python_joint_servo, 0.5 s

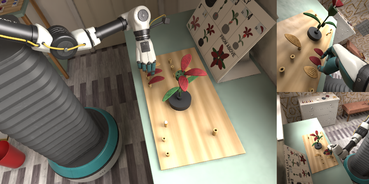R joints 37 1 48 -31 -102 114, 493 -343 70, -3 2 -100, -46 -89 -1, 17, tips 15 24 125, 15 69 125, 7 43 74, -10 40 66, -21 39 59. Torso joints 448. Base. Camera 201 -842 712, 23 55 -80, 81 -57 -16
arm.servo_j([0.642, 0.022, 0.832, -0.546, -1.789, 1.988])
arm.gripper.move(0.017)
arm.move_thumb(0.015, 0.024, 0.125)
arm.move_index(0.015, 0.069, 0.125)
arm.move_middle(0.007, 0.043, 0.074)
arm.move_ring(-0.010, 0.040, 0.066)
arm.move_little(-0.021, 0.039, 0.059)
torso.move(0.448)
base.move(0.000, 0.000, 0.000)

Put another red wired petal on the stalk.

arm.servo_j([0.654, 0.009, 0.739, -0.580, -1.716, 2.040])
